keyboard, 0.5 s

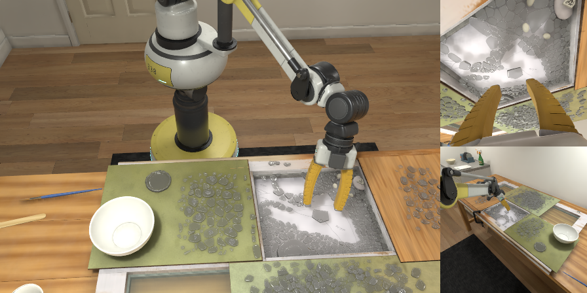R 258 762 478, -10 90 -42, 98 1 -21, 58. Camera 817, 0 75 66, 100 0 0

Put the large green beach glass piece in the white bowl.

> d2 f18 s11 x1
